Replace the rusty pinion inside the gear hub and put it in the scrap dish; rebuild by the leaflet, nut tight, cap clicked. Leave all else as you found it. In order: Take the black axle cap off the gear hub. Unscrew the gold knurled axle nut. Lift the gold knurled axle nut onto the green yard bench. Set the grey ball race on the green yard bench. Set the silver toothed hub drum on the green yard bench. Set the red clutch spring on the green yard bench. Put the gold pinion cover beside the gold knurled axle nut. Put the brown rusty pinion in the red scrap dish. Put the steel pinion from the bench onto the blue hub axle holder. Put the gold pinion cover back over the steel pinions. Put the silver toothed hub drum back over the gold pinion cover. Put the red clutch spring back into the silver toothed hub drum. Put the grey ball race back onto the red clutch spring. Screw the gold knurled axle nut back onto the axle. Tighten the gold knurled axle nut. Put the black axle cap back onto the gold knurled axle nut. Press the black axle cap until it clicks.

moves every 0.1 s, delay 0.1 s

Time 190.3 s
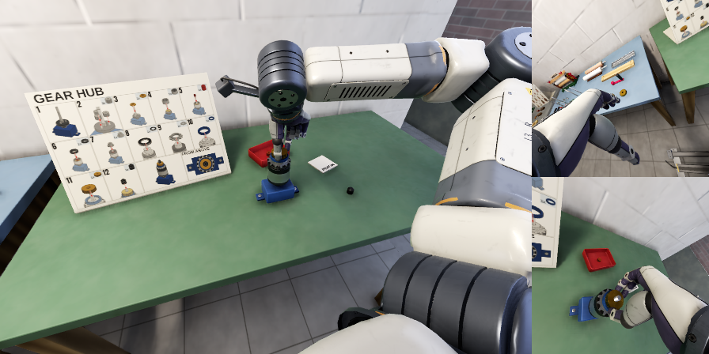C540 R507572360501600500527500596030t517524624i523570625m505566625r490543556l478542551e583523333 L348550224500600500558500418096t515512623i521394624m504394625r487393622l472396602e382557148 E464541

R493500502500505501500
R490500502501510501500t502520495
R490500502501512501500
R492500502500510501500
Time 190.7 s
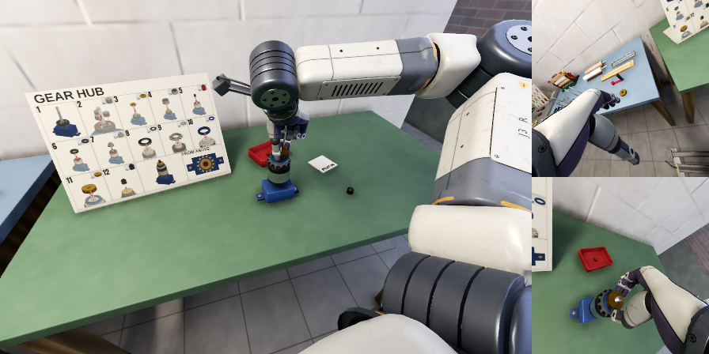C540 R506572361501600500538499593030t513524624i523570625m506568625r490543556l478542551e580521334 L348549224500600500558500418096t515512623i521394624m504394625r487393622l472396602e382557148 E464541

R493500502500505501500t508520495m500490497
hold
hold
R493500502500505501500
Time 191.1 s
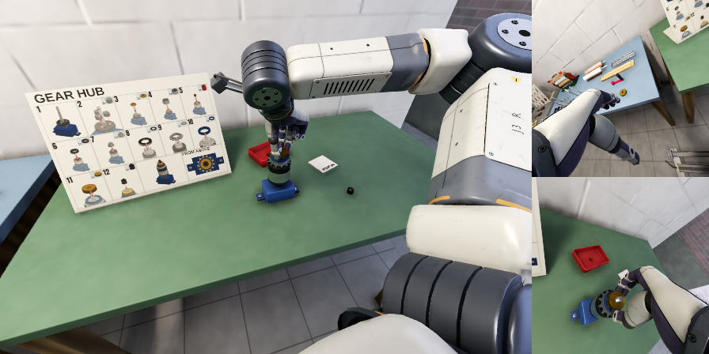C540 R506572361501600500545499589030t511524624i523570625m506569625r490543556l478542551e577520335 L348550224500600500558500418096t515512623i521394624m504394625r487393622l472396602e382557148 E464541

R493500502500511501500t511520495
R493500501500514501500
R494500501500513502500
R494500501500508502500t513520495m500488496
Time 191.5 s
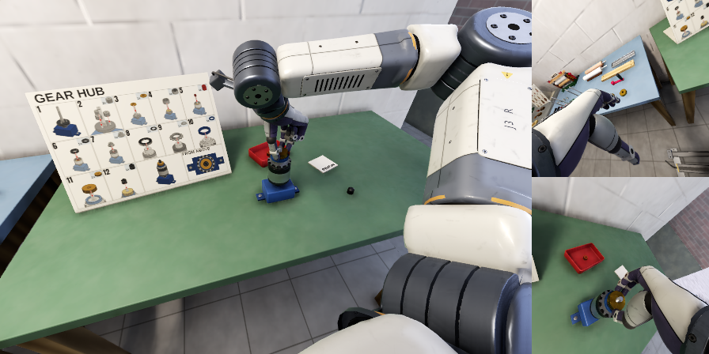C540 R506572361501600500558499582030t510524624i523570625m506570626r490543556l478542551e573518336 L348550224500600500558500418096t515512623i521394624m504394625r487393622l472396602e382557148 E464541

hold
Rt515521495
hold
hold
